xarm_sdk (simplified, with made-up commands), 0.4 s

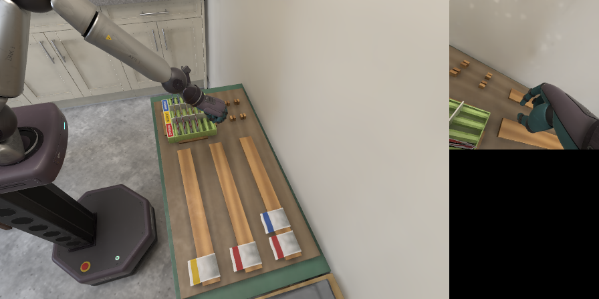R 662 43 163, 7 -1 -100, 98 -19 7, 4, tips 15 39 123, 21 71 125, 7 45 62, -10 43 56, -21 42 51. Base. Camera 519 -515 808, 18 54 -82, 96 -26 3
arm.set_servo_cartesian([662.4, 43.4, 162.8, 176.1, 0.0, 78.9])
arm.set_gripper_position(34)
arm.move_thumb(15.5, 39.2, 123.4)
arm.move_index(21.0, 71.0, 125.4)
arm.move_middle(6.7, 45.2, 62.5)
arm.move_ring(-9.8, 42.8, 56.1)
arm.move_little(-21.1, 41.6, 50.6)
base.move(0.0, 0.0, 0.0)

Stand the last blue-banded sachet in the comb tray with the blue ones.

arm.set_servo_cartesian([680.0, -76.6, 154.5, 168.3, 0.0, 79.4])
arm.move_thumb(15.5, 39.3, 123.4)
arm.move_index(20.4, 71.2, 125.4)
arm.move_middle(6.7, 45.2, 62.4)
arm.move_ring(-10.0, 42.2, 55.9)
arm.move_little(-21.3, 41.6, 50.4)
base.move(-0.2, 0.0, 0.0)
